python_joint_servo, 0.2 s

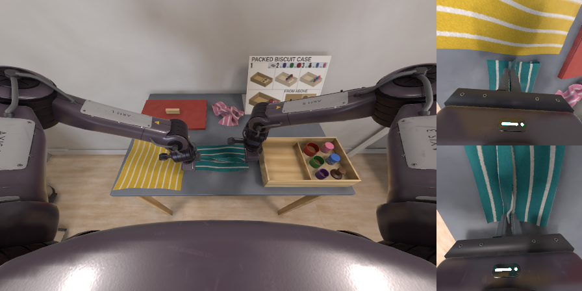R joints 98 28 -127 100 -56 2 69, 455 -135 16, 0 0 -100, 100 1 0, 9. L joints 98 30 -127 114 -54 -27 -99, 447 118 28, 34 0 -94, 94 1 34, 2. Torso joints 730. Base. Head 0 56. Camera 127 0 629, 55 0 -83, 0 -100 0
right.servo_j([1.713, 0.486, -2.210, 1.738, -0.981, 0.029, 1.210])
right.gripper.move(0.009)
left.servo_j([1.707, 0.515, -2.209, 1.998, -0.942, -0.465, -1.736])
left.gripper.move(0.002)
torso.move(0.730)
base.move(0.000, 0.000, 0.000)
head.move(0.001, 0.978)

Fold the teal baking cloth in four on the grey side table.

right.servo_j([1.705, 0.486, -2.207, 1.733, -0.980, 0.024, 1.206])
right.gripper.move(0.006)
left.servo_j([1.702, 0.512, -2.211, 1.994, -0.938, -0.468, -1.737])
left.gripper.move(0.003)
